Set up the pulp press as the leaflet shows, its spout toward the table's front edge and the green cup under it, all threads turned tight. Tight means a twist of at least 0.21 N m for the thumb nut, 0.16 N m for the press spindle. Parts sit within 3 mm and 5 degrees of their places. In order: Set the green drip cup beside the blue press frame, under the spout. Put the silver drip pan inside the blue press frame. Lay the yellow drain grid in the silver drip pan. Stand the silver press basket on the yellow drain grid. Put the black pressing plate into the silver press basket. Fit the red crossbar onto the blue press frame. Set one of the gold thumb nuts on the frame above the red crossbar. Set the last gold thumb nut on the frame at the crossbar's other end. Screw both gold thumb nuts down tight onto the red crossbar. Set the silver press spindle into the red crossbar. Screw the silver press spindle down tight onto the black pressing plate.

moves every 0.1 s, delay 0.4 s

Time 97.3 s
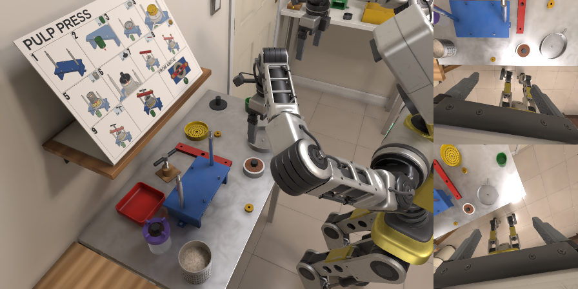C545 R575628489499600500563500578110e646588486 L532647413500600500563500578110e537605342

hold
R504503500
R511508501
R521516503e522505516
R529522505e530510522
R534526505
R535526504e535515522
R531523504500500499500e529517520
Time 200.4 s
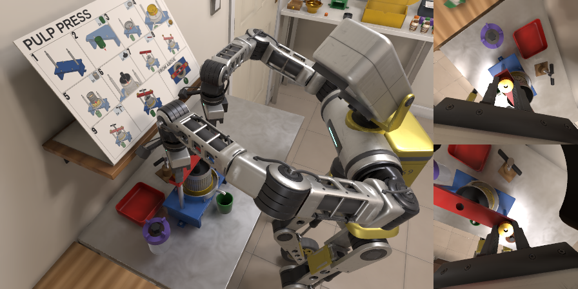C545 R493665431494600503489496599029e531621491 L472665387494600503477495597030e529616337

R500500499495555503500 L500500499496554502500e499503500
R500500498495554503500 L500500499496554503500
R500500499496554503500e505491500 L500500499496554503500
R500500499496554504500 L500500499496554503500
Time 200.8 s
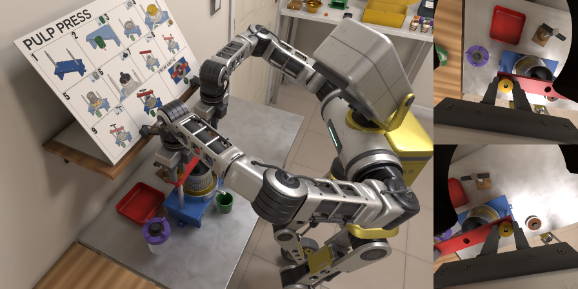C545 R493665431494600504566501575029e532618491 L472665387494600504557500582029e527619336

R500500499496555504500 L499500499496555503500e501501499
R500499499496551504500 L499500499497551503500
R500499499498531503500 L499500499499531503500
R500499499500511501500 L499500499500511502500
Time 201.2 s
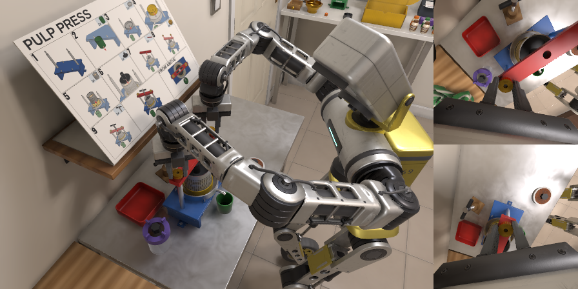C545 R494665431495600504600505501029e533615490 L472665387495600504599504514029e527621336

hold
hold
R500499499500500501510 L499500499500500502510
R500499499500497501500 L499500499501497502500
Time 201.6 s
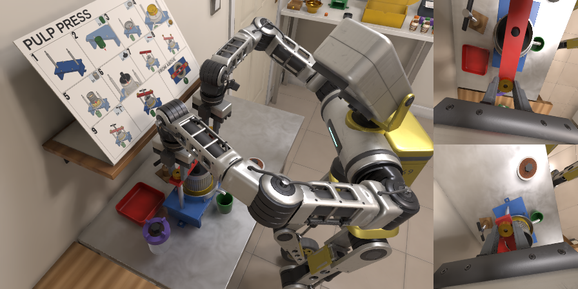C545 R494665431494600503578506438029e534612491 L472665387496600503586505448029e526622336

R500499499502477500500 L499500499502480500500
R499500501503456499500 L500500500502461499500
R499501501503447498500e498506501 L500500501503453499500e501494500
R500501501504446498500 L500499501503452499500
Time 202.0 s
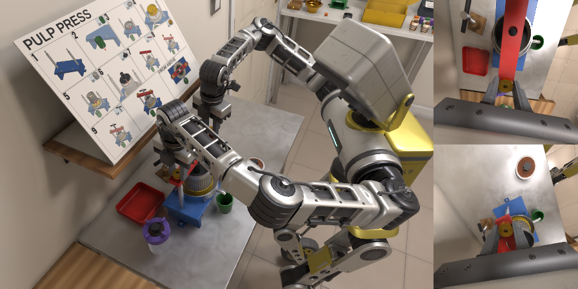C545 R494665430494600503577506436036e534612490 L472665387495600503584506446037e526622336

R500500500504446499500 L500499500503451498500
R500500500503446498500 L500501500503451498500e502495501
R500500500504446498500 L500501500503452498500
R500500500504446498500 L500499500503452498500
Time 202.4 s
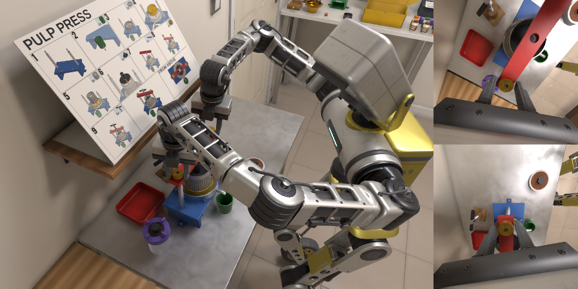C545 R493665430494600503599507486039e534614491 L472665387494600503600506492039e527621336

R500500500503445498500e498505500 L500500500503451498500
R500500500503445498500 L500500500503451499500e502494501
R500500500504446498500 L500500500503451499500
R500500500504446498500 L501499500503452498500
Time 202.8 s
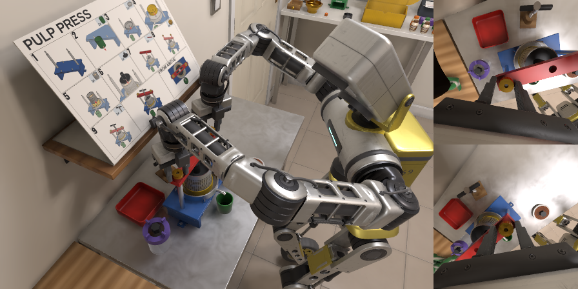C545 R493665430493600503578503563039e532618491 L472665387494600503578503562039e527619336

R500500500503446498500 L500501500503452498500e502494502
R500500500503449498461 L500500501503455498461
R500500500502468499500 L500499501502471499500
R500500499501492500500 L500500500501492500500
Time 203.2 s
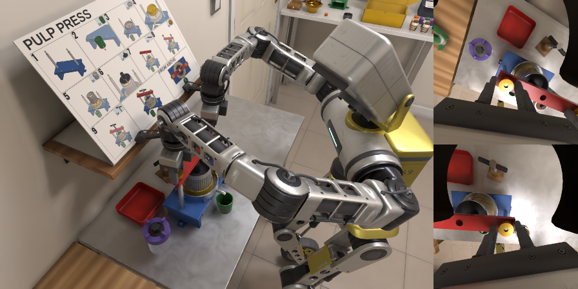C545 R494665430493600503505497600039e531621491 L472665387494600503515498599039e528618337

R500500499499520501500 L500500500499518501500
R500500499498543502500e503492500 L500500500498539501500e500502498
R500500499497553502500 L500500500498548502500
R500500499496555502500 L500500500497549502500
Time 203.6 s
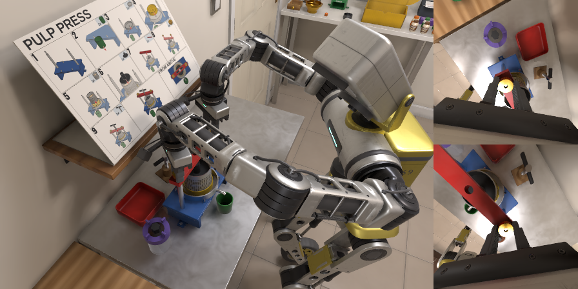C545 R493665430494600503441494581029e530623492 L472665387494600503456495589029e529616337

R500500499496555502500 L500500500497549502500
R500500499496554502500e503492500 L500500500497549502500e499503499
R500500499496554502500 L500500499496548502500
R500500499496554503500 L500500499496548502500
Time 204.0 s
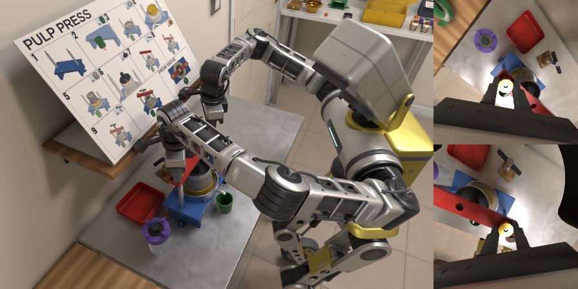C545 R493665431494600504489496599029e531621491 L472665387494600504502497600029e528617337

R500500499496555503500 L500500499496550502500e499503500
R500500499496555503500 L500500499496550502500
R500500499496554503500e505491500 L500500499496550503500
R500499499496554503500 L499500500497549503500
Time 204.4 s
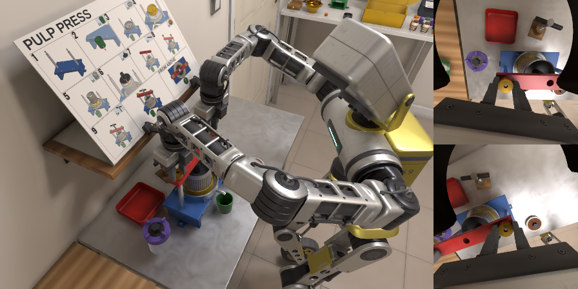C545 R494665431494600504566501575029e532618491 L472665387494600504568501573029e527619336

R500499499496555504500 L499500500497550503500e499502500
R500499499496551504510 L499500500497546502510
R500499500498532502500 L499499499498529502510
R500499501500509501500 L500500500500509502500
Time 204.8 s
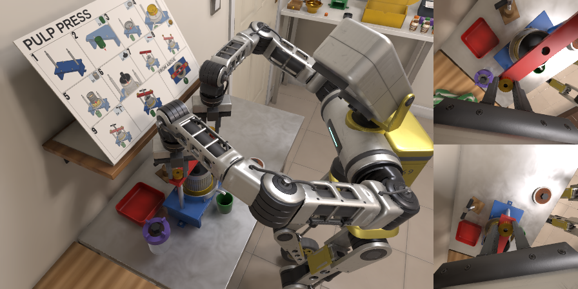C545 R494665431495600504600505501029e533615490 L472665387495600503600505508030e527621336

R500500501502480500500 L500500500501487500500
R500500500503457499500 L500500500502470499500
R499501500503448498500e497506501 L500500501502463499500e502495501
R500500500503446498500 L500500500502462499500
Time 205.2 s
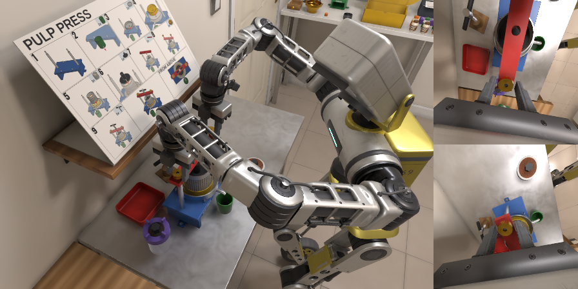C545 R494665430494600503578507438039e534612490 L472665387495600503585506448040e526623336

R500500500503446498500 L500500500502463499500
R500500500504447498500 L500500500502463499500
R500500500504447498500 L500500500502462499500e502495500
R500500500503446498500 L500500500503462498500
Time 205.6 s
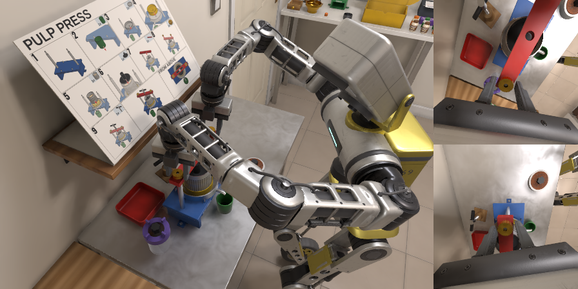C545 R493665430493600503599507485039e533614491 L472665387494600503598506482040e527622336

R500500501503446498500e498505501 L500500500503463498500
R500500500503450499461 L500500500502465499461
R500500500502468499500 L500500500501478500500
R500501500501491499500
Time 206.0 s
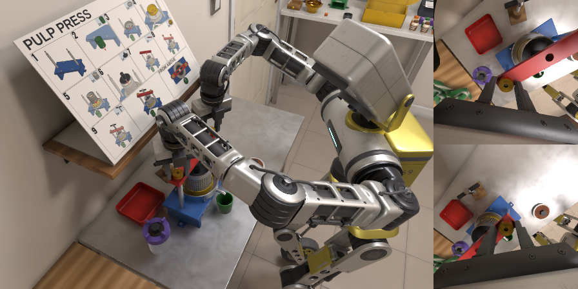C545 R493665430493600503579503562039e532618491 L472665387494600503592505538040e527620336

R499500499499517500500 L500500499500509500500
R499500499498538501500 L500500500499521500500e500499501
R500500499497546502500 L500500500498526501500
R501500499497547502500e503492499 L500500500498527501500
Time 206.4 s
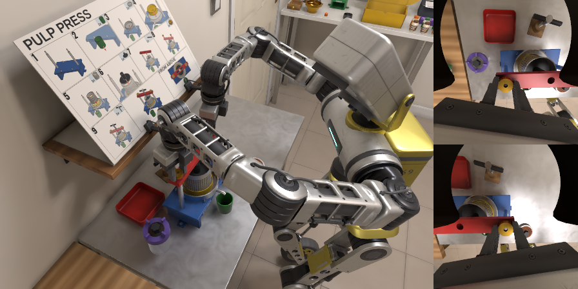C545 R494665431493600503522499597029e531620492 L472665387494600503565502576029e527619336

R500500499497548502500 L500500499498528501500
R499500499497548502500 L500500499498528501500
R499500499496548502500 L499500499498527502500
R499500500496545503500e504493501 L499500500498526502500
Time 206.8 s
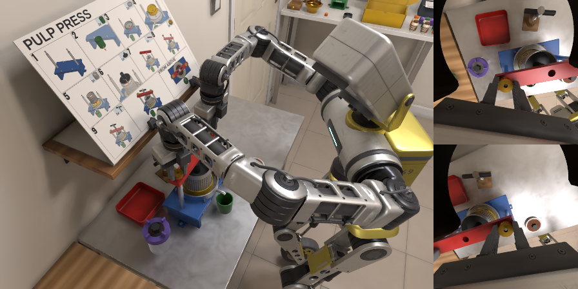C545 R493665431494600503562501579029e532619491 L472665387494600504581503559029e527619336

R499500500498528502500 L499500499498516501500
R500500500499510501500
L499500500
hold
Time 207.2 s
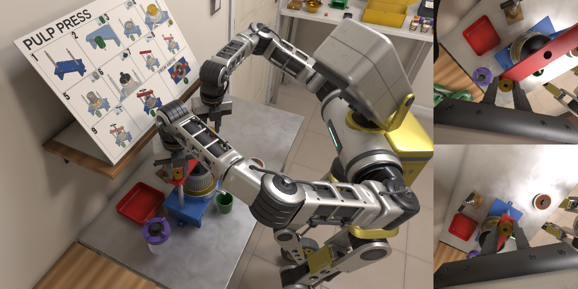C545 R494665430495600504598505519030e532616491 L472665387495600504598504521030e527621336

R500500500500502501500 L499500500500503502500
R500500500499511502500 L499500500499513502500
R500500500499520502500 L499500500498521502500e501498500
R500500500499516501500 L499500499499516501500
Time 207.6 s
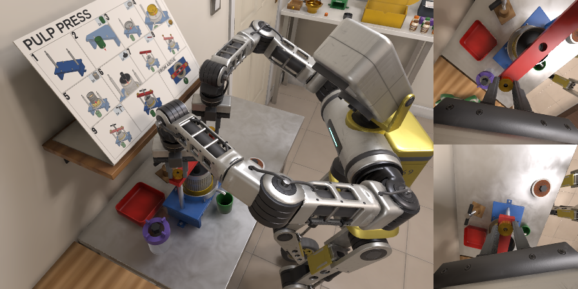C545 R494665430494600503600506494029e533615491 L472665387495600503600504508029e527622336

hold
hold
R500500500500501501516 L499500500499501502516
hold
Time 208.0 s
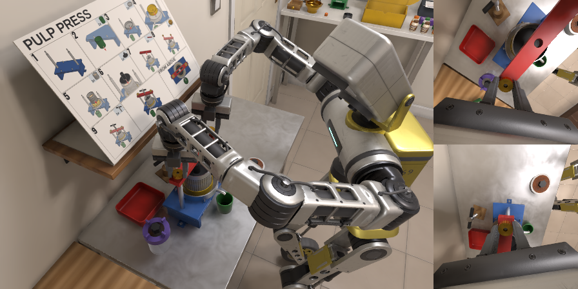C545 R494665430494600503598507479029e533614491 L472665387495600503600505492030e527621336

L500500500500500501500
hold
R500498500 L500498500
R501489500 L501489500
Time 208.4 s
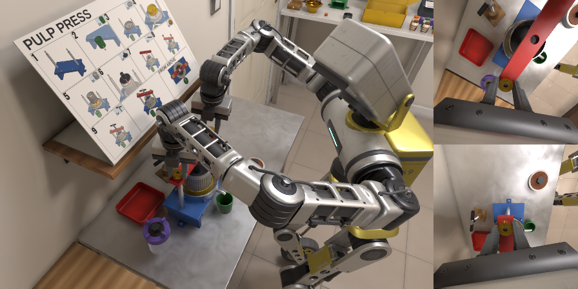C545 R494665430494600503596507474034e533614491 L472665387495600503599506486038e527621336

R503481501499501500500 L504481497
R513486510492505501500 L515482487500500499500
R521498520485509504500 L527491476
R515519523480511506500 L534507472499500499500e516499455
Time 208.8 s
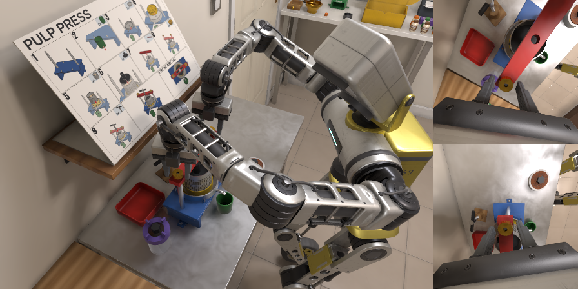C545 R494664430493600503596508474045e534614491 L472665387494600503599506486046e527621336

R503536519477511508500 L536521470499500498500e517505455
R490545514477509509500 L536530470
R478544508477508510500e524537531 L535534472499500498500
R467537503479507510500e514531518 L535534473
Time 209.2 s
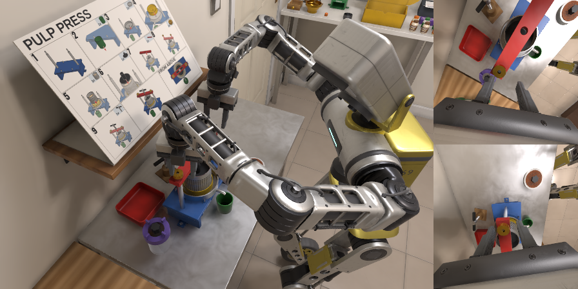C545 R499660435490599492594507466045e540615501 L478658381495600503599506486046e530618328

R457529500481506510500e503525507 L534534473
R450520496484506509500e491517496 L534535473499500498500
R446513492488507508500 L534534474
R445508487490507506500 L531532476499500498500
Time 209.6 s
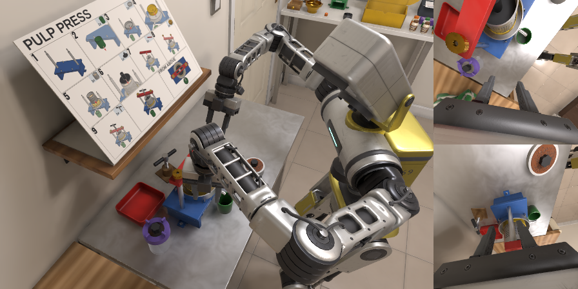C545 R495677441474588461587504450045e552631521 L494670368496600502599504486046e538622309

R446505484492506505500 L527528479500500498500
R450504483494506505500 L519519485500500498500
R456503482495505504500 L511510492e509502493
R469501487496503503500 L506505497
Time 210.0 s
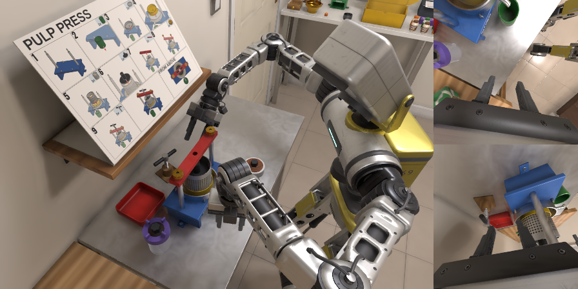C545 R474687440458572445581502441045e549640520 L509685357498600501599503486046e548630295

R482500492498502502500 L502503498
R491500496
R495499497
hold
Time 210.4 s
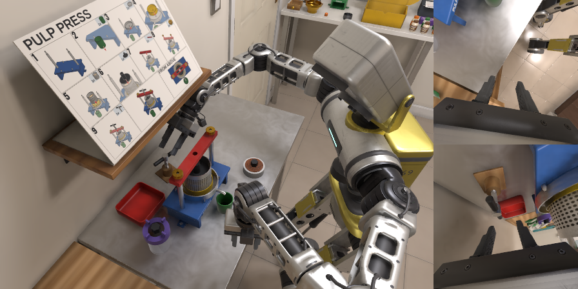C545 R453690433449564442576500435045e537645509 L518694350500600501599500486046e556635288

hold
hold
R499507500499501500500
R498516501
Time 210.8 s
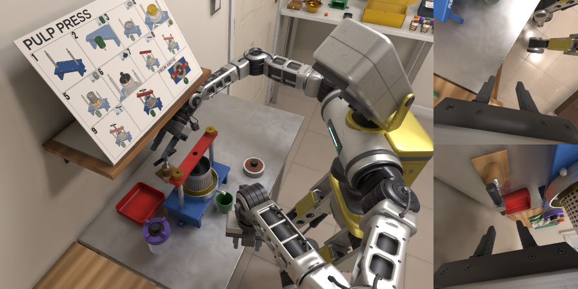C545 R448690431447562442575500433045e534646506 L518695349500600501599500486046e556635287

R499521501
R500520500
R500521500
R500520500
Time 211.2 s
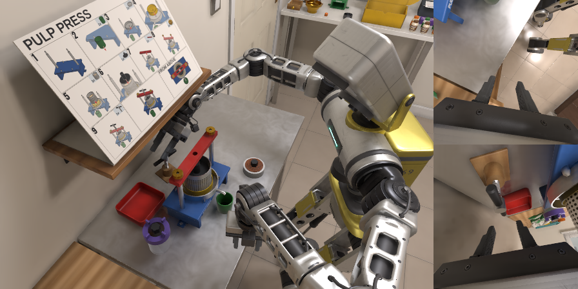C545 R448692431447561442574500433045e534647505 L519695349500600501599500486046e556635287

R500515500
R500510500
R500505500
hold
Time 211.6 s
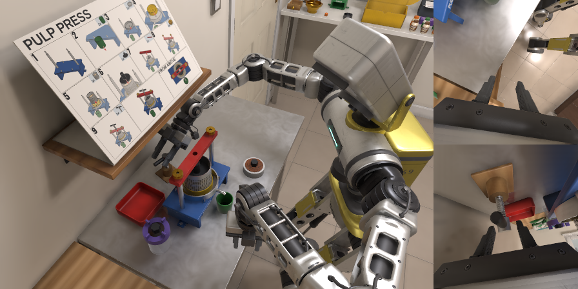C545 R447701431447561441574500433045e534651505 L518695349500600501599500486046e556635287

hold
R500500500500500500465
hold
hold
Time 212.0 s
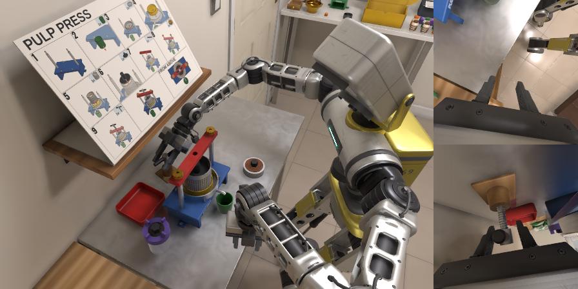C545 R447705431447561441574500433045e534654504 L518695349500600501599500486046e556635287

hold
hold
hold
R500490500
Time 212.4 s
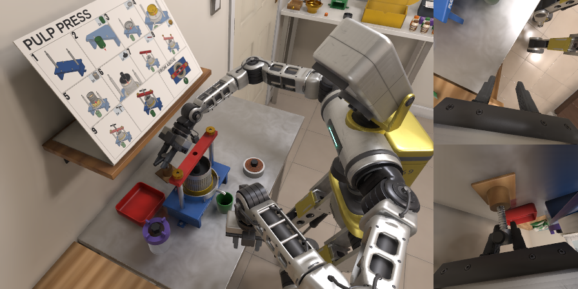C545 R447705431447561441574500433021e534654504 L518695349500600501599500486046e556635287

R501478501
R504467503500501500500
R511463506
R526469512500502500500
R540478518500504500500
R548484520500506500500e535483532
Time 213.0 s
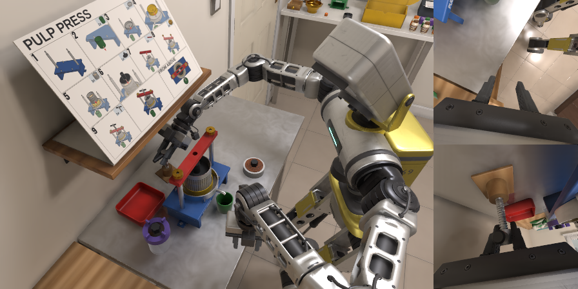C545 R448699431447561442574500432021e534652505 L518695349500600501599500486046e556635287

R550487518500507499500e538487530
R550486514500507499500
R549482512500506500500
R546475508500506500500
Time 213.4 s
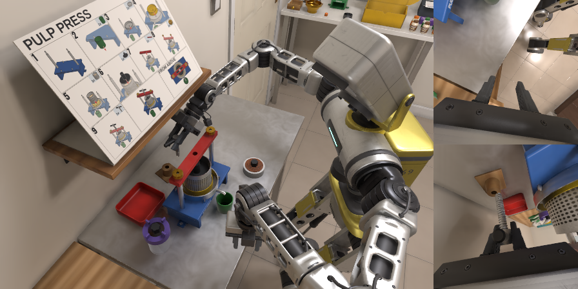C545 R461687437443561445570500429021e542643515 L518695349500600501599500486046e556635287

R542468502500505500500
R535462493
R528459484
R518460472500498499500e486476491
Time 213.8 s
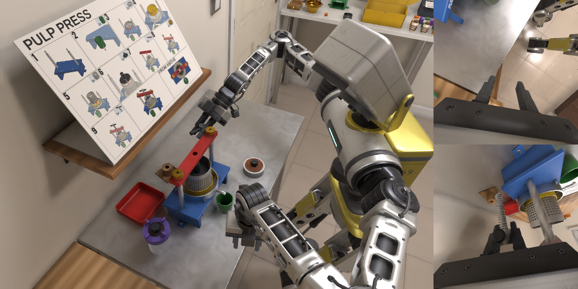C545 R483679444438561451562500422021e559640526 L518695349500600501599500486046e556635287

R510464462500495500500
R499470455500494500500
R489475453500493500500
R478482455499493500500
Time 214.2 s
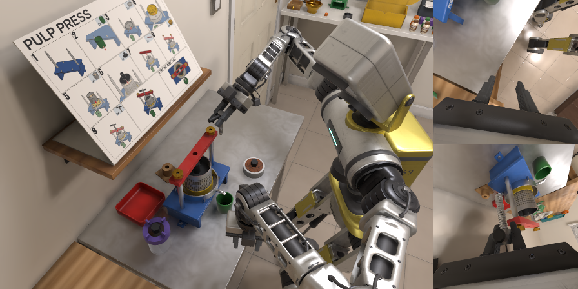C545 R497662439437561453560500420021e567637529 L518695349500600501599500486046e556635287

R469487459499493500500e467487466
R464494465500493501500e471492468
R465498471500494501500
R474501481499496500500
